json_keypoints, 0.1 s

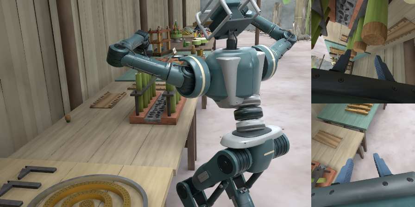R 483 -427 1139, 70 -20 -68, -21 -98 6, 50. L 550 158 1042, 63 -34 -69, 48 88 1, 58. Base. Camera -1023 1050 1350, 81 -50 -30, -53 -84 -5
{"right": {"points": [398.8, -403.5, 1220.7, 490.7, -392.7, 1136.6, 475.7, -461.5, 1141.0]}, "left": {"points": [474.4, 199.4, 1125.7, 569.2, 192.4, 1042.7, 531.6, 124.1, 1042.1]}, "base": [0.0, 0.0, 0.000]}

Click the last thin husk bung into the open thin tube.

{"right": {"points": [398.9, -403.3, 1220.3, 490.8, -392.6, 1136.1, 475.8, -461.3, 1140.6]}, "left": {"points": [466.4, 241.8, 1138.7, 561.4, 242.2, 1055.7, 529.3, 171.1, 1055.1]}, "base": [0.1, 0.0, 0.000]}
